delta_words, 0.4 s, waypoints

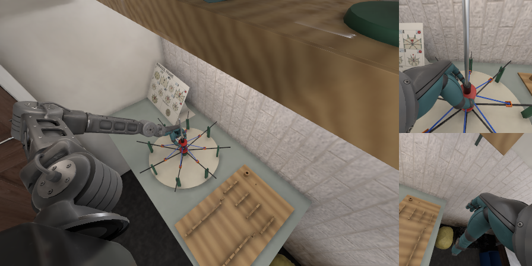R 205 341 -41, 0 100 0, 92 0 40, 96, tips 15 -12 123, 21 106 124, 4 106 125, -13 107 122. L -95 718 523, 46 85 -23, -45 0 -89, 29, tips 16 -17 124, 15 -76 125, 6 -45 65, -10 -43 57. Base. Camera 1641, 0 78 63, 100 0 0

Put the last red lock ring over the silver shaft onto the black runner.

L right 0 open 8t500505500i500495500m500500500r500500500
